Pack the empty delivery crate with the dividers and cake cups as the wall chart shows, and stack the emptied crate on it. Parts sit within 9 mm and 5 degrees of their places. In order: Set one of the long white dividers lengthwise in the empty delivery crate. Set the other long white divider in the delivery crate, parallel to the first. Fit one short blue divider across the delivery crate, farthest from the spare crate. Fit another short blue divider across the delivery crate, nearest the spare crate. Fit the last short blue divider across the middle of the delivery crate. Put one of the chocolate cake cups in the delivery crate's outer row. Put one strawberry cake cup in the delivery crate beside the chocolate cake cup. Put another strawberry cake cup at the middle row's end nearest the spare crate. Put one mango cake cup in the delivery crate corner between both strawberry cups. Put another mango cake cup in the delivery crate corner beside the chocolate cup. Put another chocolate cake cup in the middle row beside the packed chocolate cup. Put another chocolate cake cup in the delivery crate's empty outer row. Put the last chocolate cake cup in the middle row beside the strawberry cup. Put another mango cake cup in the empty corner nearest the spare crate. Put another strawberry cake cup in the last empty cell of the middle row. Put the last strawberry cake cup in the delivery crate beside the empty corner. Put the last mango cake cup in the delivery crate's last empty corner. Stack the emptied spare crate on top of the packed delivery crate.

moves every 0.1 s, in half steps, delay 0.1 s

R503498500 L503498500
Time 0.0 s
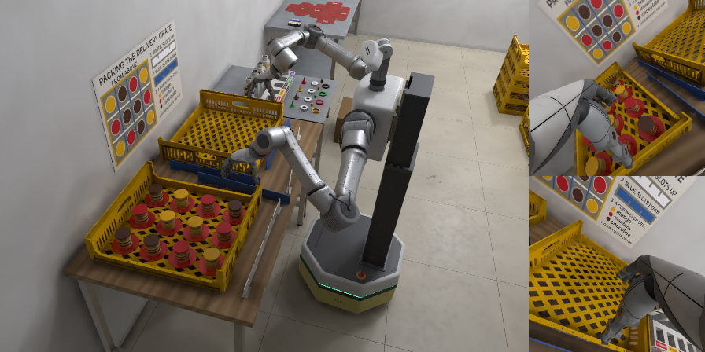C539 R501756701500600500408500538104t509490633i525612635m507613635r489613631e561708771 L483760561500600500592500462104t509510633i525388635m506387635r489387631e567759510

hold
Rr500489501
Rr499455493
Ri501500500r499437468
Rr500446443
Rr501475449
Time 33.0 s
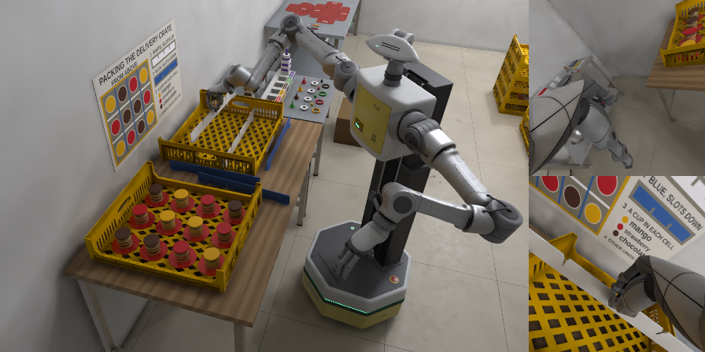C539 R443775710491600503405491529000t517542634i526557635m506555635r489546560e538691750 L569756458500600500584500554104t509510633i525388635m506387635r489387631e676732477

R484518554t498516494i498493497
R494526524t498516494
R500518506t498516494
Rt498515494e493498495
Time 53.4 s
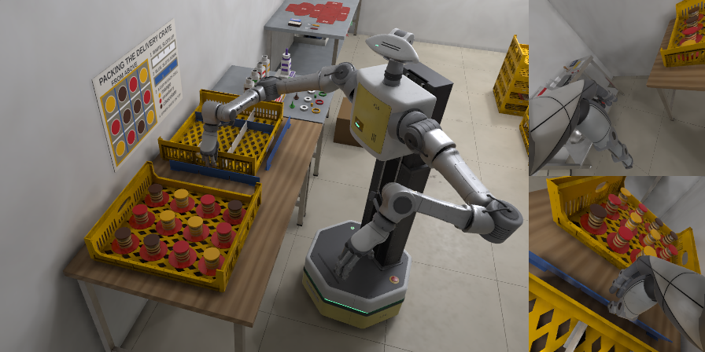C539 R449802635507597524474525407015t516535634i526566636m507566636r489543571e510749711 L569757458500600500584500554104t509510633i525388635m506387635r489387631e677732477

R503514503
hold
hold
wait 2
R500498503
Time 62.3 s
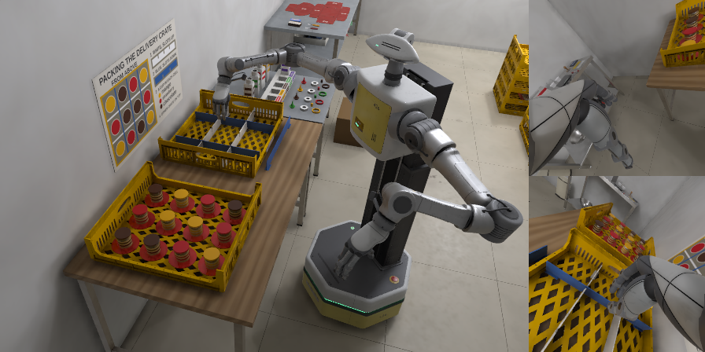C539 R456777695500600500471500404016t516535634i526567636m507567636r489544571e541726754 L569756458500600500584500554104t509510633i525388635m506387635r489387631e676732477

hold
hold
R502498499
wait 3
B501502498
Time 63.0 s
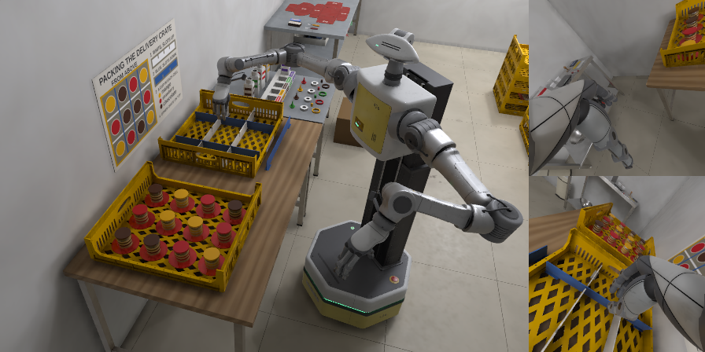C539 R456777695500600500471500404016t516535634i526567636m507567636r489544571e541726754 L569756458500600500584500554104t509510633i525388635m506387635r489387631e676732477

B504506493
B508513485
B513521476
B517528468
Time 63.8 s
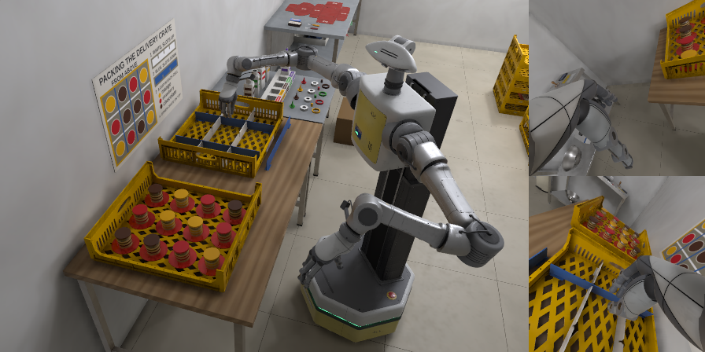C539 R465777699500600500457500410016t516535634i526567636m507567636r489544571e555726746 L540756448500600500591500541104t509510633i525388635m506387635r489387631e652732453

B535552438
B537555434
B538558431
B539559430
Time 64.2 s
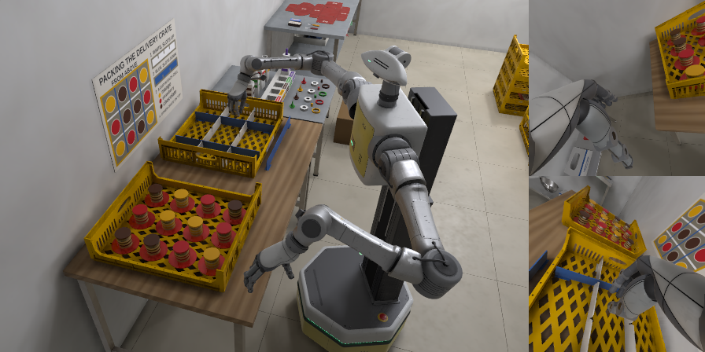C539 R475777703500600500440500420016t516535634i526567636m507567636r489544571e572726733 L501756442500600500597500523104t509510633i525388635m506387635r489387631e614731427

B540560430
B540560429
B539558431
B538556433
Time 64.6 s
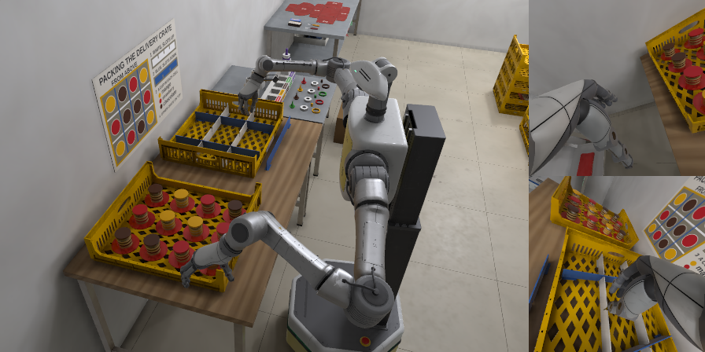C539 R489777705500600500423500436016t516535634i526567636m507567636r489544571e593726708 L453757445500600500600500499104t509510633i525388635m506387635r489387631e553731402

B535553437
B532550441
B530546446
B526541452
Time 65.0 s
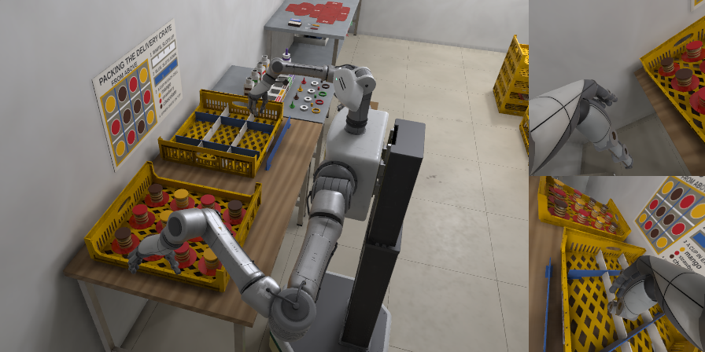C539 R500777704500600500413500451016t516535634i526567636m507567636r489544571e603726689 L418757455500600500598500481104t509510633i525388635m506387635r489387631e509731395

B522535459
B518529466
B514522474
B510515482
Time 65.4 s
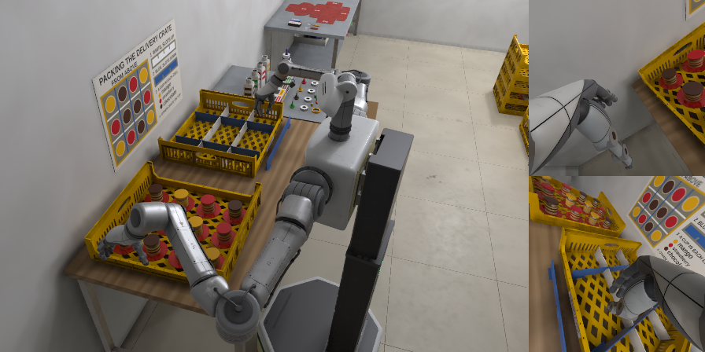C539 R506777703500600500408500460016t516535634i526567636m507567636r489544571e607726677 L398757464500600500596500471104t509510633i525388635m506387635r489387631e482731395

B505508491
hold
hold
hold
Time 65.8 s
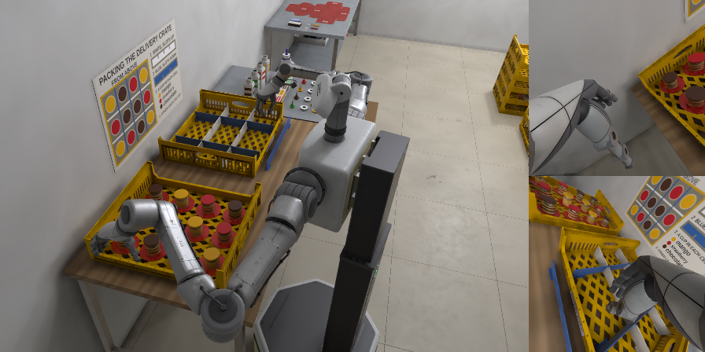C539 R507777703500600500408500462016t516535634i526567636m507567636r489544571e607725675 L396756465500600500595500469104t509510633i525388635m506387635r489387631e478732395

hold
hold
hold
hold
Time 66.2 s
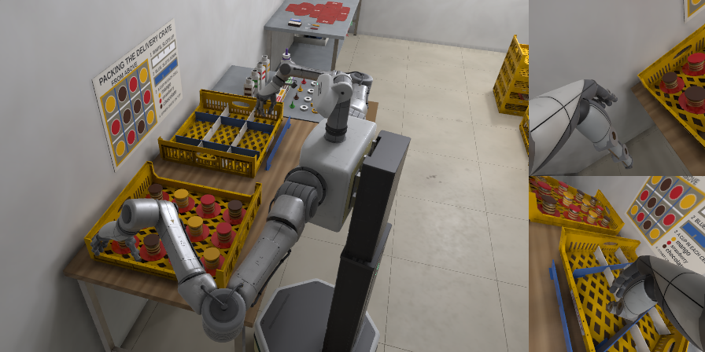C539 R507777703500600500408500462016t516535634i526567636m507567636r489544571e607726675 L395757465500600500595500470104t509510633i525388635m506387635r489387631e478732395

hold
R510510499500502503500
R517522498498506504500
R521530497497514508500
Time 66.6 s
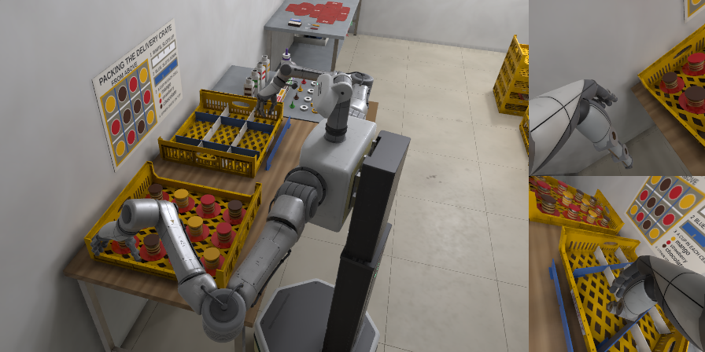C539 R508779703499600500407499463016t516535634i526567636m507567636r489544571e608726675 L396756465500600500595500469104t509510633i525388635m506387635r489387631e478732395

R524532497496522514500
R528534499496528517500
R528532499495530518500
R527534497496530520500
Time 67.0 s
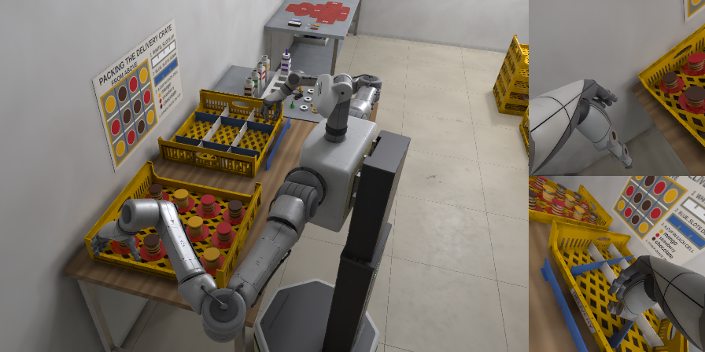C539 R513786703487599498403486482016t516535634i526567636m507567636r489544571e620727670 L396756465500600500595500470104t509510633i525388635m506387635r489387631e478732395

R526536496499532520500
R526536496500532521500e550504472
R527534497500532521500
R529534496502532520500
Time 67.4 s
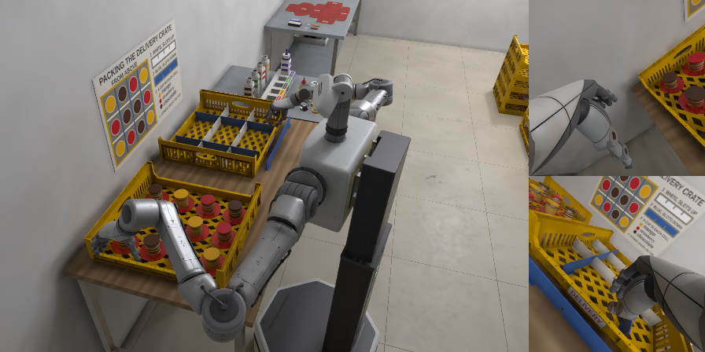C539 R518794702472596502404472506016t516535634i526567636m507567636r489544571e631728664 L396756465500600500595500470104t509510633i525388635m506387635r489387631e478731395

R526536493503530521500
R523534490504526520500
R524534494505524517500
R523532499504518510500
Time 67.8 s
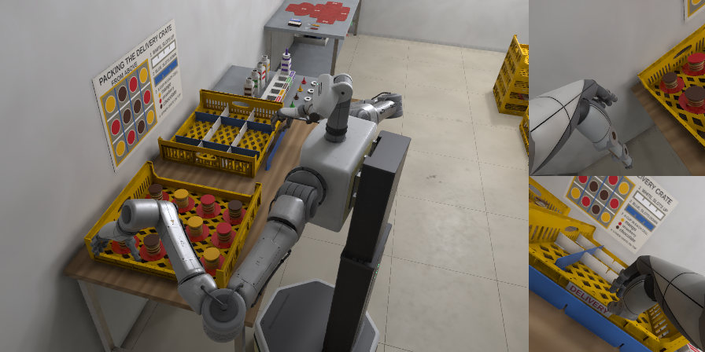C539 R523801702460591510412459523016t516535634i526567636m507567636r489544571e641746652 L396756465500600500595500469104t509510633i525388635m506387635r489387631e478731395

R519528497502510506500
R511516498
R504506499501502502500
hold
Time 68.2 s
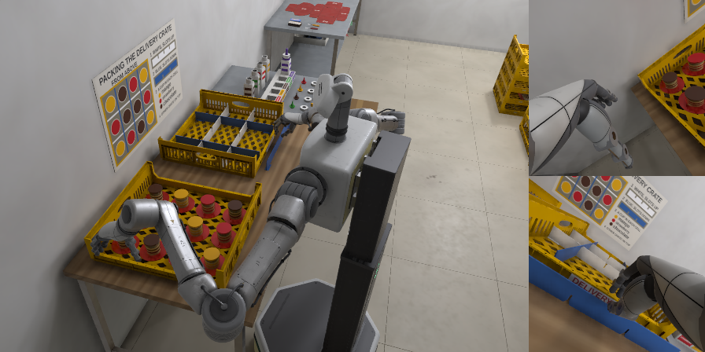C539 R525805701458590513414456527016t516535634i526567636m507567636r489544571e642754646 L396756465500600500595500470104t509510633i525388635m506387635r489387631e478731395

hold
R503506500
R501518502
R501528502
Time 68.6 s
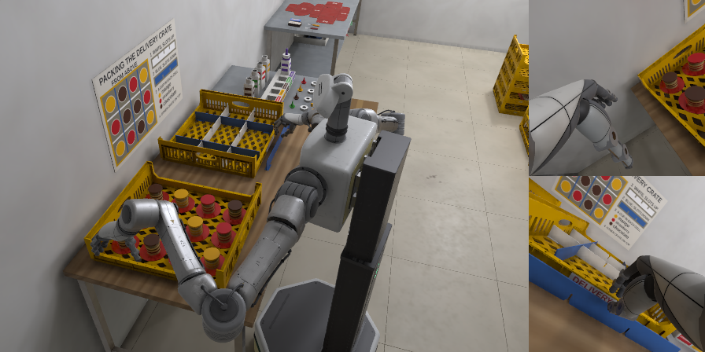C539 R525806702458590514414456527016t516535634i526567636m507567636r489544571e642755646 L396756465500600500595500469104t509510633i525388635m506387635r489387631e478731395

R502534499499500498500
R503530500
R502520499
R502510499
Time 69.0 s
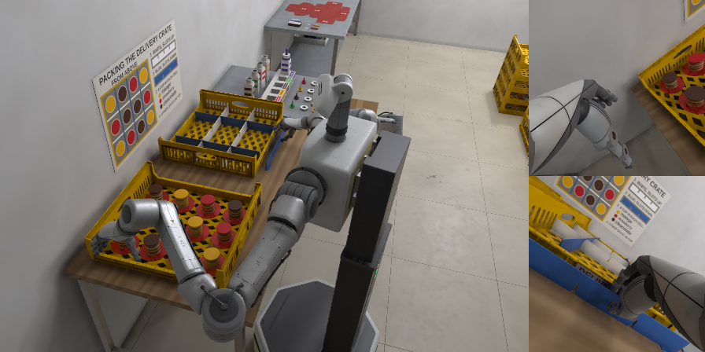C539 R525814702459590513414457527016t516535634i526567636m507567636r489544571e641758646 L396756465500600500595500470104t509510633i525388635m506387635r489387631e478731395

hold
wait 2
Rt501503500i500495499m500496499
Rt501505500i500493499m500494499
R502500499m500494500
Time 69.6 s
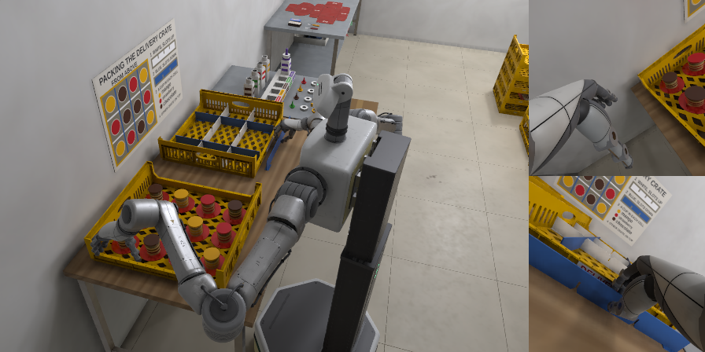C539 R525814702459590513414457527012t516536634i526564636m507565635r489544571e640758646 L396756465500600500595500470104t509510633i525388635m506387635r489387631e478731395

Rt501504500i500495500m500495500
Rt501504500i499496500m500495500
Rt501504500i499495500m500495500
Rt500502499i499499499m500499499
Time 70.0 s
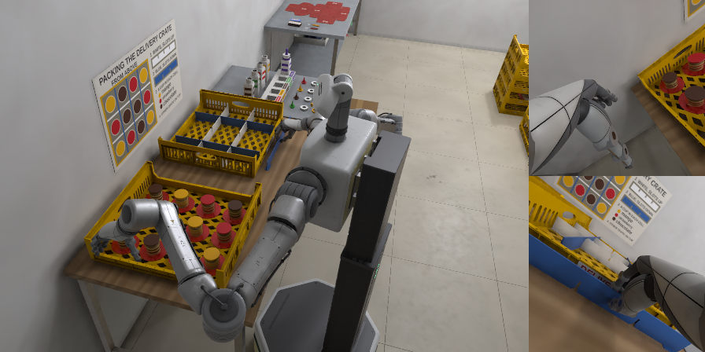C539 R525814702459590513414457527002t517540634i526559636m507559635r489544571e640758646 L396756465500600500595500470104t509510633i525388635m506387635r489387631e478731395

Rt501508497i499496498m499497498r500500498
Rt501515494i498494497m499494496r500500497
Rt501516494i498493497m499493496r500500497
Rt501515494m499493496r500500497
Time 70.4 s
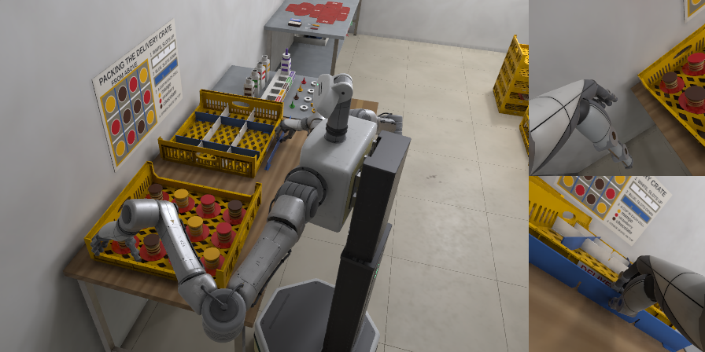C539 R525814702459590513414457527000t517542634i525558635m507558635r489544569e640758646 L396756465500600500595500470104t509510633i525388635m506387635r489387631e478731395

Rt501515495r500500497
R503496500t501515495r500500497
R504484499t500514495i499493498r500501497
R509466498t500514495m500494498r500501497
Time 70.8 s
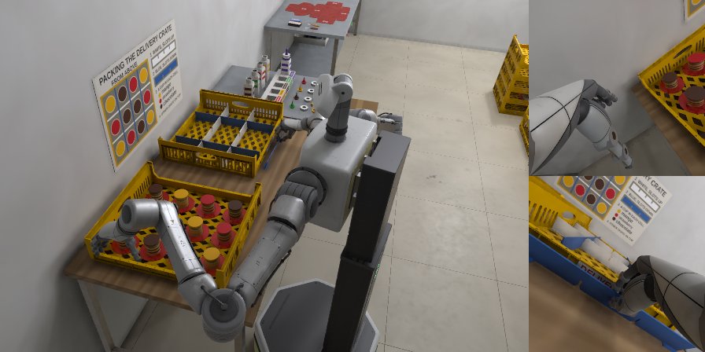C539 R525814702459590513414457527000t517543634i525558635m506557634r489544566e641757646 L396756465500600500595500470104t509510633i525388635m506387635r489387631e478731395

R506440498t500514494r500501497
R503416497t500515494r500501497
R502400499t500515494
R500394500t500515494r500501498
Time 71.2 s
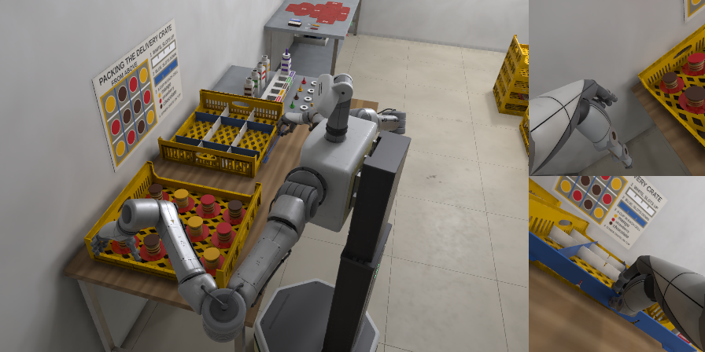C539 R526803701459590513414457527000t517542634i525557635m506557635r489545562e644752646 L396756465500600500595500470104t509510633i525388635m506387635r489387631e478731395

R486394502500502500500t500515494r500501499
R467406502500508500500t499515494
R449440505499520498500t499515494
R436476509497530497500t499515494
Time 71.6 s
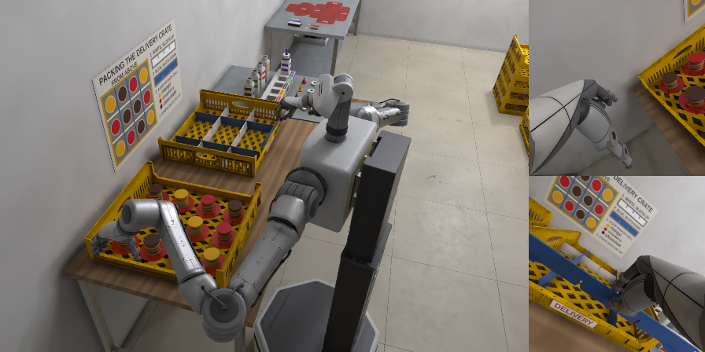C539 R522779702460590515415457531000t517542634i525557635m506557635r489546560e641749650 L396756465500600500595500470104t509510633i525388635m506387635r489387631e478731395

R436498509499536496500t499515494
R444508506499538496500t499515494
R450510504496538495500t499515494
R452512503496538495500t499515494
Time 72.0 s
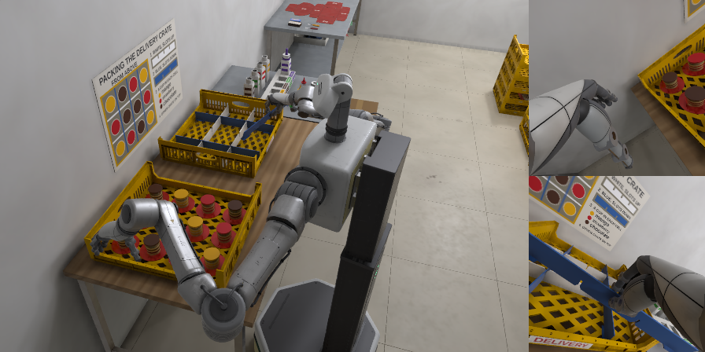C539 R509779704468592522425461554000t517542634i525557635m506556635r489546560e622769652 L395756466500600500595500469104t509510633i525388635m506387635r489387631e478731395

R452514503496538495500t499515494
R450514504496538495500t498515494
R450514504496538495500t498515494
R451514505496538495500t498515494
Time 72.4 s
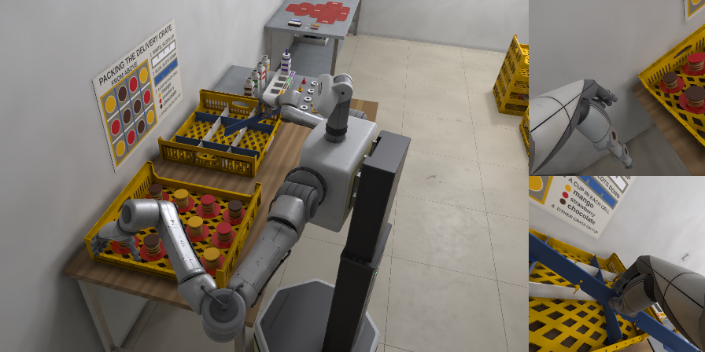C539 R499782706478594526442466574000t517542634i525557635m506556635r489546560e601780652 L396756465500600500595500470104t509510633i525388635m506387635r489387631e478731395

R451514505497538497500t498515494
R451512505496536495500t498515494
R451512505495536497500t498515494
R450512507495538497500t498515494
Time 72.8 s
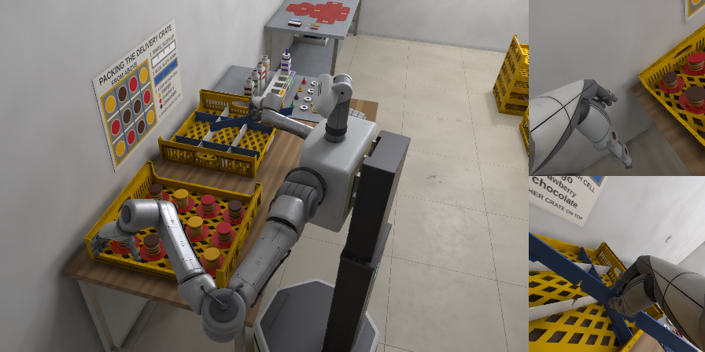C539 R488785707488595528464470588000t517542634i525557635m506556635r489546560e578784652 L396757465500600500595500470104t509510633i525388635m506387635r489387631e478731395

R450514507496538498500t497515494
R453514507496536498500t497515494
R453514507494536500500t497515494
R453512507494538500500t497515494
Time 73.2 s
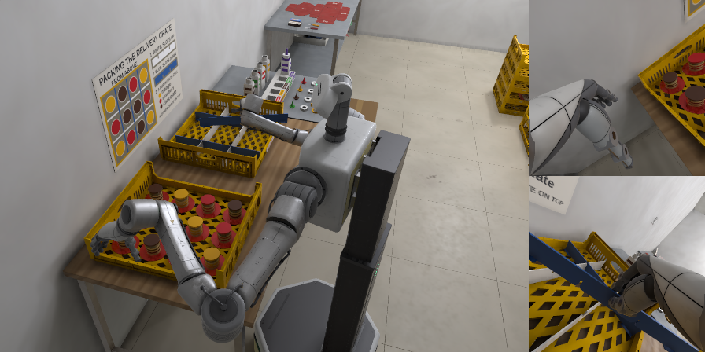C539 R478788709497596526490474596000t517542634i525557635m506556635r489546560e557783649 L395757465500600500595500470104t509510633i525388635m506387635r489387631e478732395

R450512507494538500500t497515494
R448514508494536500500t497515494e404466488
R443516511494532500500t497515495m500496498
R440516510496528501500t496515495
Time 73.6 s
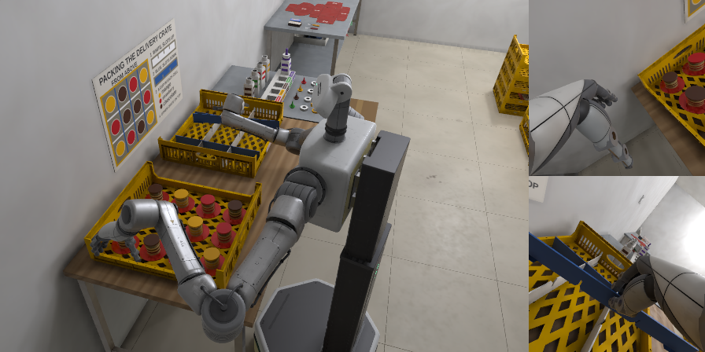C539 R467792710504598522517478596000t517542634i525557635m506556635r489546560e537777646 L395757465500600500595500470104t509510633i525388635m506387635r489387631e478732395

R448514508498518501500t496515494m500495497
R464510505498508501500t496516494
R484504503t496516494
R497500503t496515494m499495498
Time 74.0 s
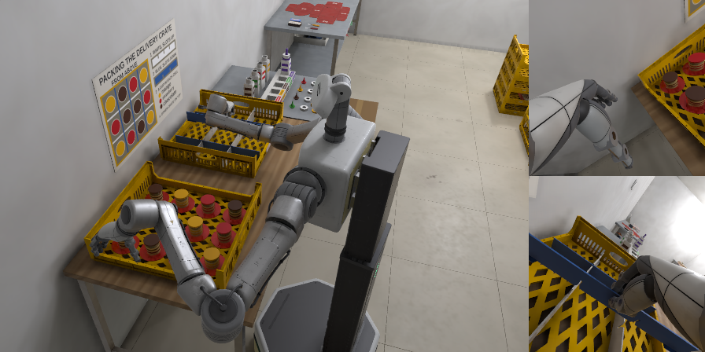C539 R457795712506598519528480594000t517542634i525557635m507557634r489546560e526771643 L395757465500600500595500470104t509510633i525388635m506387635r489387631e479732395

Rt496515494
Rt496515494
Rt496515494
Rt496515494
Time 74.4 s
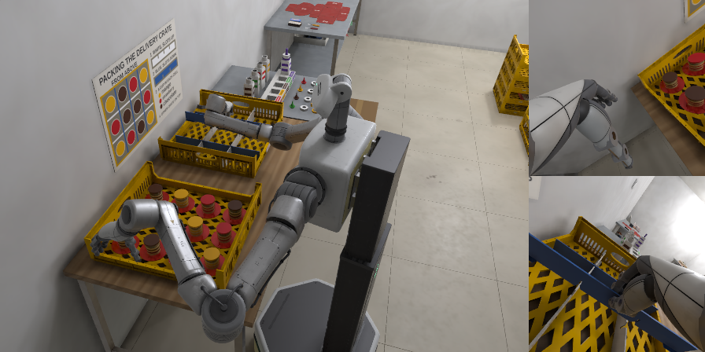C539 R456795712506598519528480594000t517542634i525557635m506557635r489546560e525771643 L396757465500600500595500470104t509510633i525388635m506387635r489387631e479732395

R504498502t495515494
Rt495515494
Rt495515494
Rt495515494
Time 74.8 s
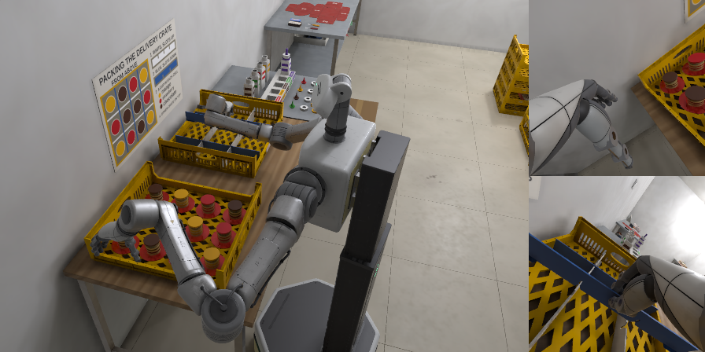C539 R456795712506598519528480594000t517542634i525557635m506557635r489546560e526771643 L395757465500600500595500470104t509510633i525388635m506387635r489387631e479732395

Rt495515494
Rt495515494
R501504502t495515494
R501512502497498503500t494515494
R501524502493496504500t494515494
R503540503493494504500t494515494
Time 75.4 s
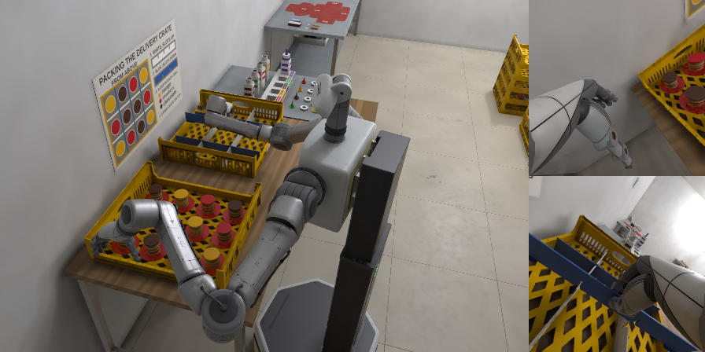C539 R456798712504598517527483595000t517542634i525557635m506557635r489546560e526772643 L395757465500600500595500470104t509510633i525388635m506387635r489387631e479732395

R504552502494496502500t494515494
R504554502t494515494
R503546500t494515494
R502534499t494515494
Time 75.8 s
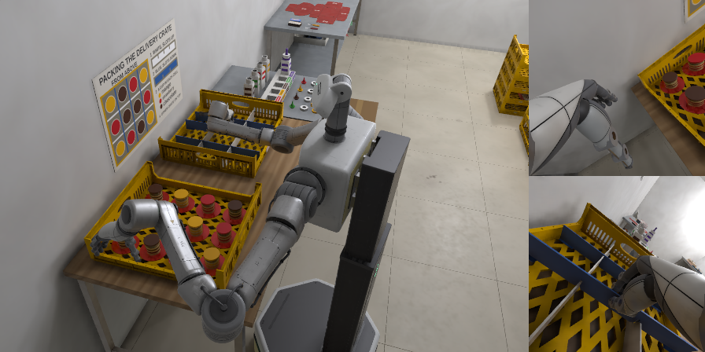C539 R456809712503599514525485596000t517542634i525557635m506557635r489546560e527774641 L395757465500600500595500470104t509510633i525388635m506387635r489387631e479732395

R503520500t494515494
R503506500t494515494
Rt494515494
Rt494515494
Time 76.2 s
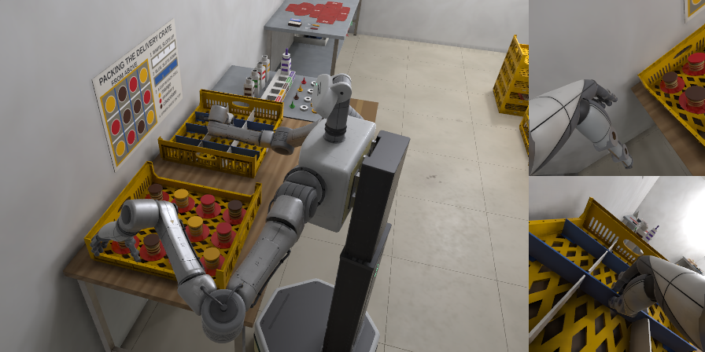C539 R456812712503599514525485596000t517542634i525557635m506557635r489546560e527775640 L395757465500600500595500470104t509510633i525388635m506387635r489387631e479732395

Rt494515494
Rt494515494e505490514
Rt494515494e515482532
Rt494515494e517474541
Rt494515494e519468542
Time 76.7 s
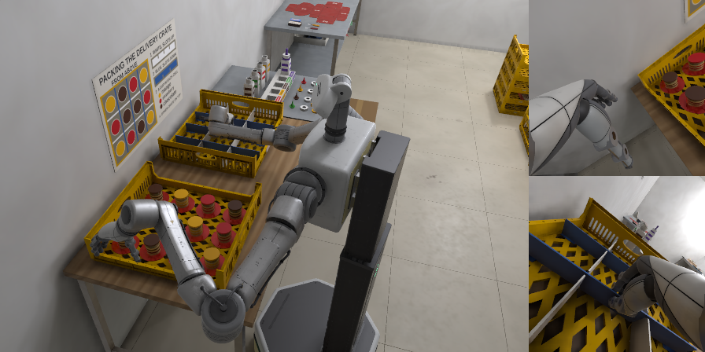C539 R456812712503599515525485595000t517542634i525557635m506557635r489546560e531772646 L396757465500600500595500470104t509510633i525388635m506387635r489387631e479732395

Rt494515494e516464542
Rt494515494e513462539
Rt494515494e510458539
Rt494515494e505464530
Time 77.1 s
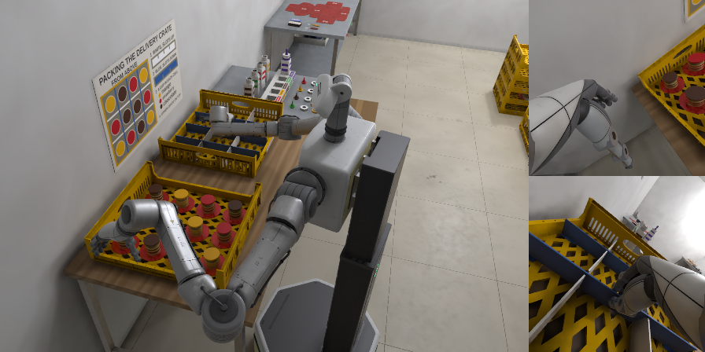C539 R456812712503599515525485595000t517542634i525557635m506557635r489546560e534765655 L395757465500600500595500470104t509510633i525388635m506387635r489387631e479732395

Rt494515494
Rt494515494
Rt494515494
Rt494515494
Rt495514495i499494498m500496498
